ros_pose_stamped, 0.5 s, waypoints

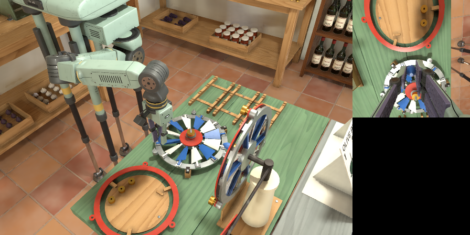R 609 -283 192, 0 -2 -100, -98 19 0, 17. Base. Camera 1052 -776 907, -44 58 -69, 82 56 -5
pose: {position: {x: 0.6094, y: -0.2830, z: 0.1923}, orientation: {x: 0.635, y: -0.772, z: 0.007, w: 0.005}}
gripper: {position: 0.0169}
base: {forward: 0.0000, left: 0.0000, turn_left: 0.000}

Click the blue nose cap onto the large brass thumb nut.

pose: {position: {x: 0.6210, y: -0.1410, z: 0.1484}, orientation: {x: 0.621, y: -0.784, z: 0.002, w: -0.001}}
gripper: {position: 0.0092}
base: {forward: 0.0001, left: 0.0001, turn_left: 0.000}
